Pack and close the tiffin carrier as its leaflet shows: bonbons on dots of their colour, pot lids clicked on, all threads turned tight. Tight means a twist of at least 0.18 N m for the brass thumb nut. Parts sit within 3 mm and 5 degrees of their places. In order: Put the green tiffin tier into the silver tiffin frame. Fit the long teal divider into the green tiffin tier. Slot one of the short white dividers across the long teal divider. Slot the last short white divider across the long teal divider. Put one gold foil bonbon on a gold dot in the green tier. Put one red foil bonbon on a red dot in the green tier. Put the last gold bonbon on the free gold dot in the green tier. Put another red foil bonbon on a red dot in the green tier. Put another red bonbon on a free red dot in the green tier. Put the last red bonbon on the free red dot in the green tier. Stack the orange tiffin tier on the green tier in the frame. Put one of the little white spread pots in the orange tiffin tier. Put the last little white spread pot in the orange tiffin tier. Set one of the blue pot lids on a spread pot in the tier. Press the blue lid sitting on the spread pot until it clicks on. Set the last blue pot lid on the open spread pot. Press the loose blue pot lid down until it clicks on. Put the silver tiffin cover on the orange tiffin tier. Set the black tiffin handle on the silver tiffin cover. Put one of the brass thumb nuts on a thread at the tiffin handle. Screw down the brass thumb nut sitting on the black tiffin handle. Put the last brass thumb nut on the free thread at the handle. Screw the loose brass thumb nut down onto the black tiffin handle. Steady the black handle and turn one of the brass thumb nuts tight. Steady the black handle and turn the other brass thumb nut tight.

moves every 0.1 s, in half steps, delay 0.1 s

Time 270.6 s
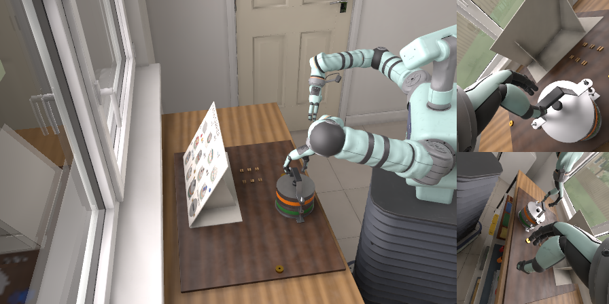C538 R573737611499600500461499408047t513509605i520569606m505569605e647701659 L544742532499600501599501513036t513485605i520437605m506437606e553665470

L475502400500484500500
L475518400498484500500
L473528402498484500500
L475536406498484500500
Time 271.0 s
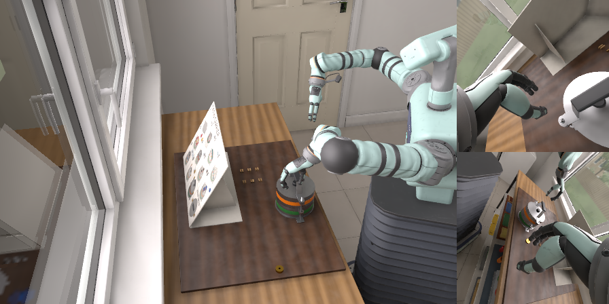C538 R573736611499600500461500408047t513509605i520569606m505569605e647701659 L539742512499600501597501524036t513485605i520437605m506436606e557665450

L477542407498484500500
L477546409500484500500
L477550411500484500500
L478552413500482500500
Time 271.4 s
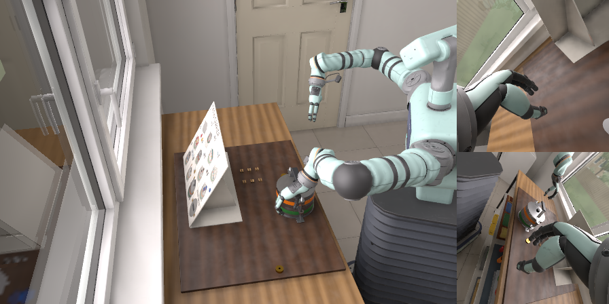C538 R573736611499600500461500408047t513509605i520569606m505569605e647701659 L533752492500600500593500536036t513485605i520437605m506436606e562672435

L478556415498484500500
L478558417498486500500
L478558421500490500500e514522477
L483558427
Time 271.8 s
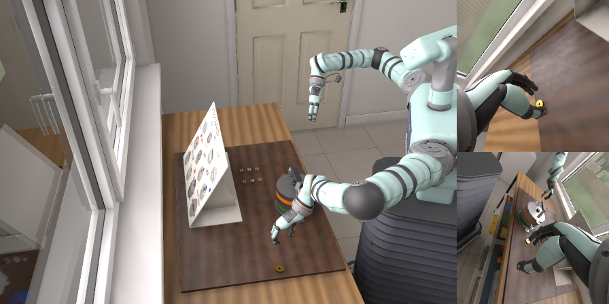C538 R573736611499600500461500408047t513509605i520569606m505569605e647701659 L526766471501600500588500548036t513485605i520437605m506436606e568679424

L488552449500498502500
L496542472
L499522490
hold
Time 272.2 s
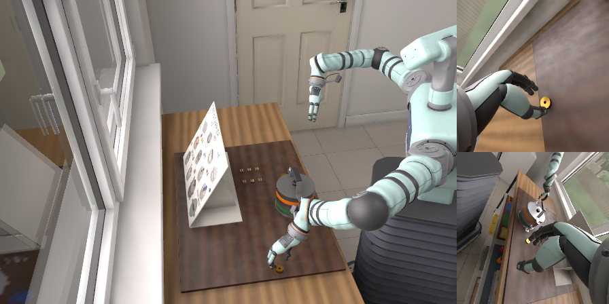C538 R573736611499600500461500408047t513509605i520569606m505569605e647701659 L524777462500600500587500549036t513485605i520437605m506436606e568683423

hold
hold
hold
hold
L500510500
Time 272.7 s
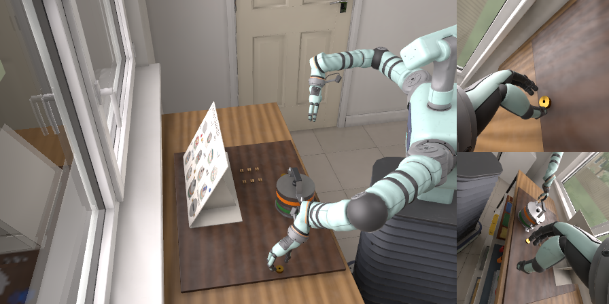C538 R573736611499600500461500408047t513509605i520569606m505569605e647701659 L524777461500600500587500549036t513485605i520437605m506436606e568684423

L500522500
L502526502
L502522500
L502512500
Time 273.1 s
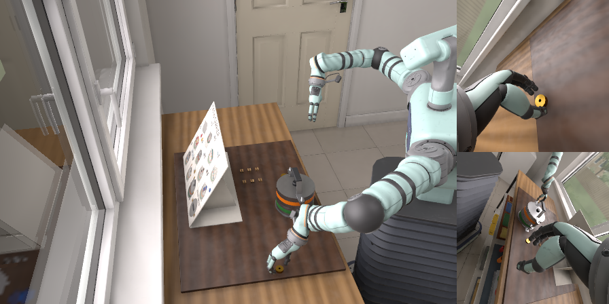C538 R573736611499600500461500408047t513509605i520569606m505569605e647701659 L523782462500600500587500549036t513485605i520437605m506436606e567686424

L502502500
hold
Lt500496500i500503500m500504500
Lt500494500i500505500m500506500
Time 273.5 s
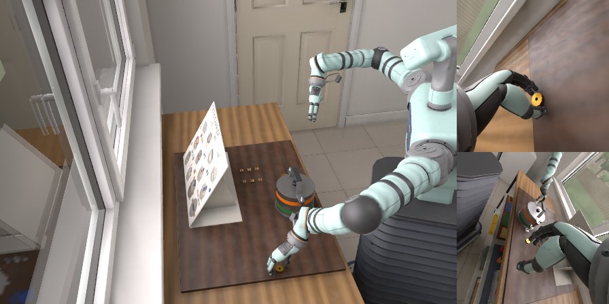C538 R573736611499600500461500408047t513509605i520569606m505569605e647701659 L524784462500600500587500549035t513485605i520437605m506437606e566687425

Lt500494500i500505500
Lt500495500i500505500m500506500
Lt500495500i500505500m500506500
Lt500495500i500505500m500506500
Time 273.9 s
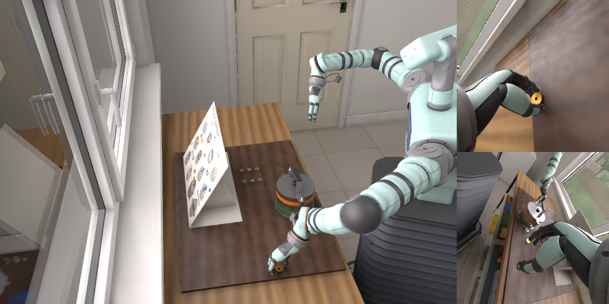C538 R573736611499600500461500408047t513509605i520569606m505569605e647701659 L524784462500600500587500549022t513479605i520443605m506444606e566687425

Lt500500499i500506500m500501500
Lt500498499i500501500m499502499
Lt500493498i499502499m499504498
Lt501490498m500505498
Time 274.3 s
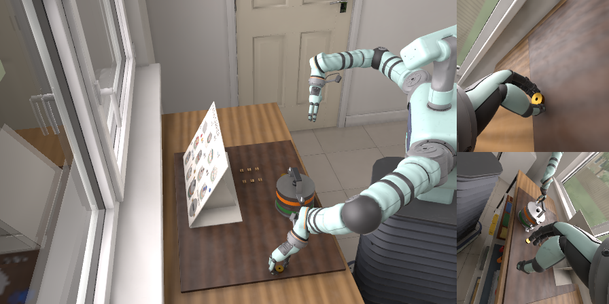C538 R573736611499600500461500408047t513509605i520569606m505569605e647701659 L524784462500600500587500549021t513479605i520446606m505446606e566687424

L502494500t500492499m500504499
L502478502i500503499
L502460506
L508444523
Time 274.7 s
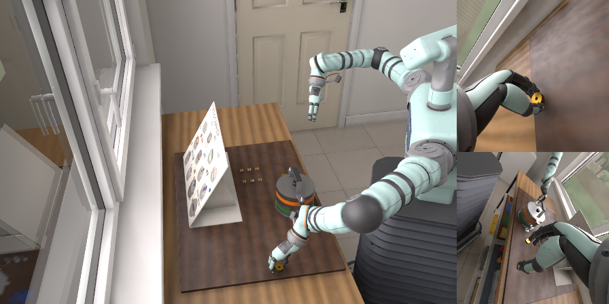C538 R573736611499600500461500408047t513509605i520569606m505569605e647701659 L524781462500600500587500549020t513478605i520445605m505446606e567687424

Re498500500 L511434543498502500500e495468512
L513430563498508500500t500492498m500504498e488466523
L516432577500514500500m500505498
L518434583500516498500t501491498i499504499
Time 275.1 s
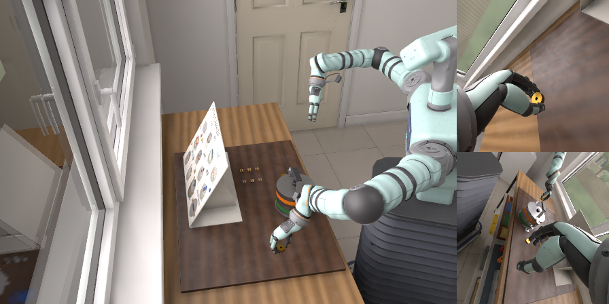C538 R573737611499600500461500408047t513509605i520569606m505569605e647701659 L526767473500600500589501545019t513478605i520445605m505446606e566680426

L518438585500518498500
L518442587500520500500
L521444589500520500500t500491498
L521446591502518500500e474470560
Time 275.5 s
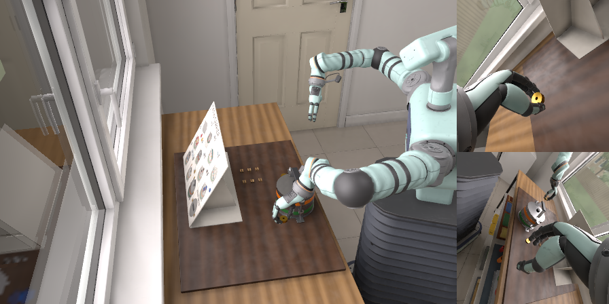C538 R573736611499600500461500408047t513509605i520569606m505569605e647701659 L530753494500600499595500531019t513477605i520445605m505446606e561673436

L519450593502518500500e475470568
L519454595500520500500e477470568
L521458593500520500500
L521460595502518500500
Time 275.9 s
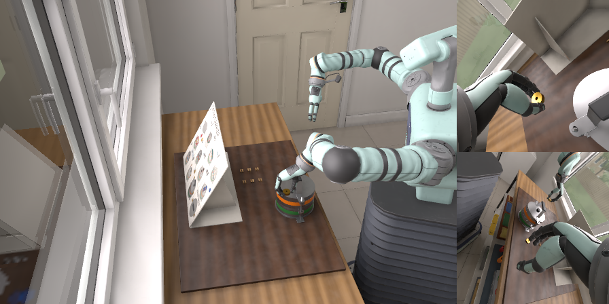C538 R573737611499600500461500408047t513509605i520569606m505569605e647701659 L534744512500600499598500518019t513477605i520445605m506446606e557668448

L521464597502518500500
L521470599502520500500
L521478599502520500500
L521492599500520500500
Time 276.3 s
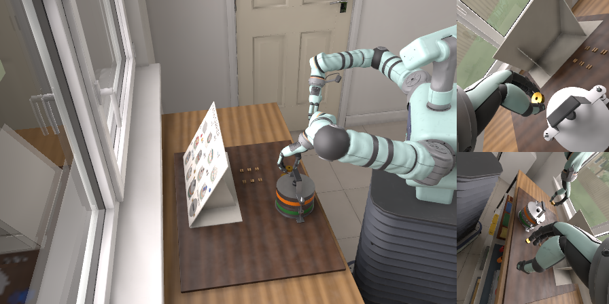C538 R573737611499600500461500408047t513509605i520569606m505569605e647701659 L539737537500600500600500502019t513477605i520445605m506446606e554663469

L521510595500518500500
L516538579502518500500
L512562555502518500500
L506564528502512502500
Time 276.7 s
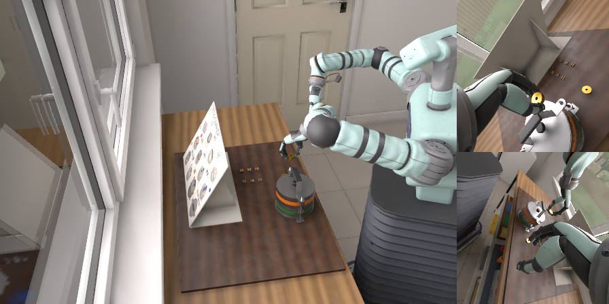C538 R573737611499600500461500408047t513509605i520569606m505569605e647701659 L543743554501600499600499490019t513477605i520445605m506446606e553667483

L502554506502508502500
L502530498
hold
L502498498502500500500
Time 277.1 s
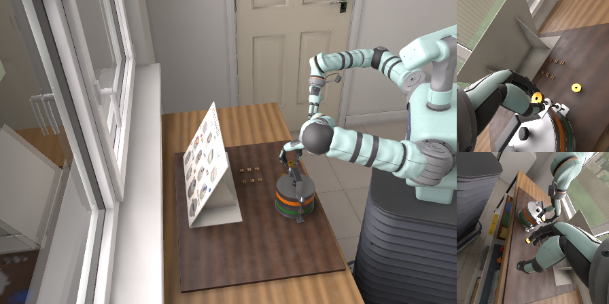C538 R573736611499600500461500408047t513509605i520569606m505569605e647701659 L543753556500600499599500485019t513477605i520445605m506446606e551676487

L502498498
hold
L500500496500500498500
L498502494498500496500
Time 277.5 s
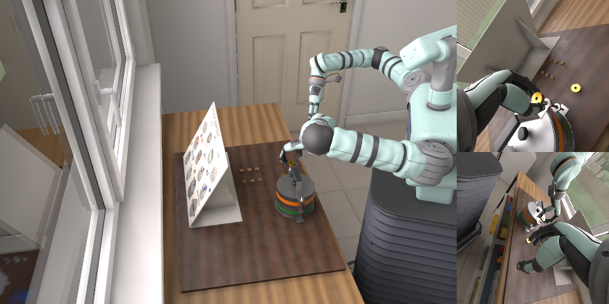C538 R573737611499600500461500408047t513509605i520569606m505569605e647701659 L543753557500600500599500485019t513477605i520445605m506446606e551676487

L500506496
L502512498
L502516498
L502516496
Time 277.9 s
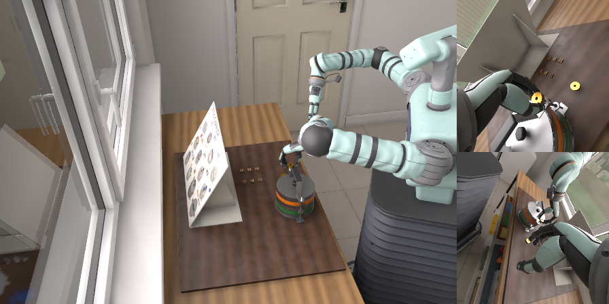C538 R573737611499600500461500408047t513509605i520569606m505569605e647701659 L543756556502600499599498485019t513477605i520445605m506446606e551678487

L502510496
hold
L502498498
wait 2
L502498498502500502500t500490497i499505499
